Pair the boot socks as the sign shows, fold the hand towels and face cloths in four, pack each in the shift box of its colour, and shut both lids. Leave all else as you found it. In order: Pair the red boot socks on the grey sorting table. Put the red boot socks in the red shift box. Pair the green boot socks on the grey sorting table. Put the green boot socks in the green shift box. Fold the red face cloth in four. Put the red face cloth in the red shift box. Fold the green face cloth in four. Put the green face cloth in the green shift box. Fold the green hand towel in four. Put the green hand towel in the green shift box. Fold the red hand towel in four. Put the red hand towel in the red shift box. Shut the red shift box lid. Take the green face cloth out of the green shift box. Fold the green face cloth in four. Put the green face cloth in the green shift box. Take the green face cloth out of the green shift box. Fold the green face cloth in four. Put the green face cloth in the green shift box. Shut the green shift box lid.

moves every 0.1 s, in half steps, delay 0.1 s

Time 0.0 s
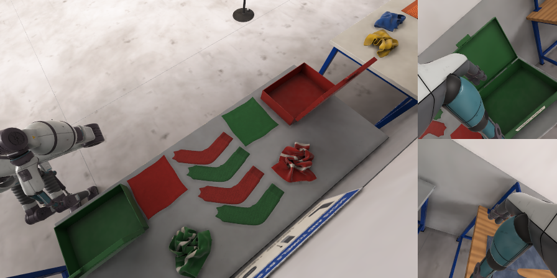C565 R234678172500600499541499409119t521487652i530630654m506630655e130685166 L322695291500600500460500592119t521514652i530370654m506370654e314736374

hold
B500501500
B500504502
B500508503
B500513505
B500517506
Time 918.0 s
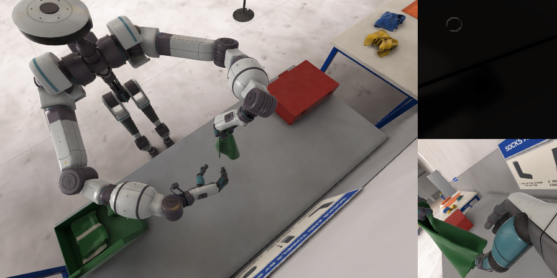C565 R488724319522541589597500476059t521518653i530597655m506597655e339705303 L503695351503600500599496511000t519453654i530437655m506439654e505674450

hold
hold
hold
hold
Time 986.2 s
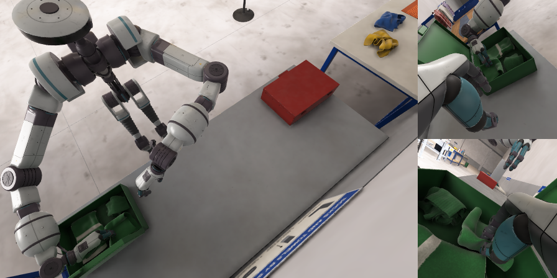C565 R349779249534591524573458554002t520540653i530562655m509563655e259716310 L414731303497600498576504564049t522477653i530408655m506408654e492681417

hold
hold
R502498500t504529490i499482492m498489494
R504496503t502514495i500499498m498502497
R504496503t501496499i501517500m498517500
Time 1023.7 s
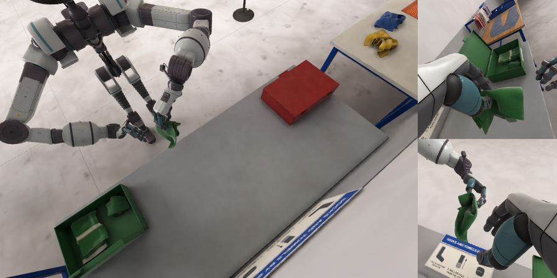C565 R387740372589517457516402493045t521525654i530590655m506591655e244698361 L435694369491598485555518581005t521441650i531416654m505415654e474673504

L507500507502532500500
L507500507502530500500e491504473
L507500505502530500500e490500470
L507500505502532500500e488502468
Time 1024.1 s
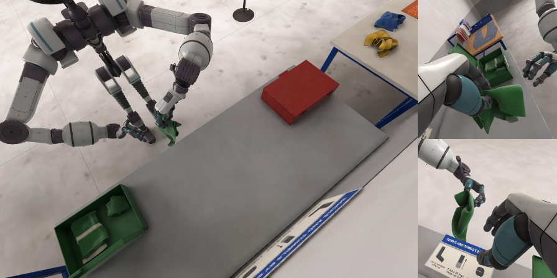C565 R387740372589517457516402493045t521525654i530590655m506591655e244698361 L436694371487598488575518564004t523440650i531416654m505416654e472675499

L507500505502532500500e488502466
L505502505502528500500
L505500505502524500500
L504498503502518500500
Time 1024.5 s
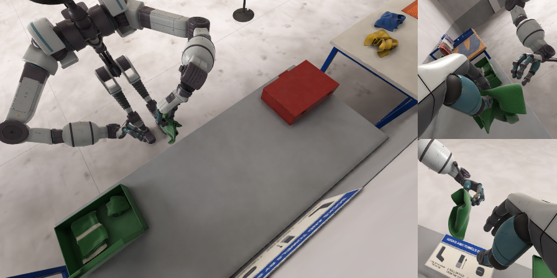C565 R387740372589517457516402493045t521525654i530590655m506591655e244698361 L437694372485598491585518549004t524440650i531415654m505416653e470676493

L504500503502512498500
L502502502500508498500
hold
L500500500
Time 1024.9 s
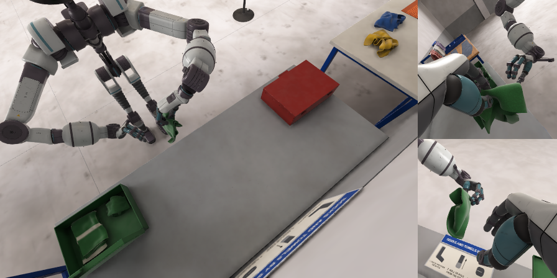C565 R387740372589517457516402493045t521525654i530590655m506591655e244698361 L438695372485599492588517544004t524440650i530415654m505417653e469676491

hold
hold
hold
hold
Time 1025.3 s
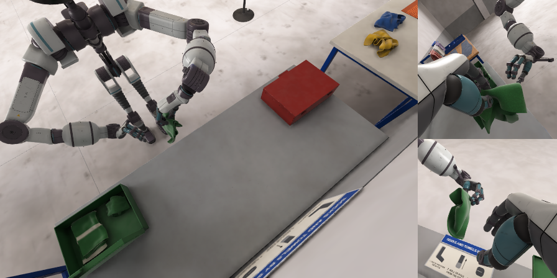C565 R387740372589517457516402493045t521525654i530590655m506591655e244698361 L438695372485599492588517544004t524440650i530415654m505417653e469676491

hold
hold
hold
hold
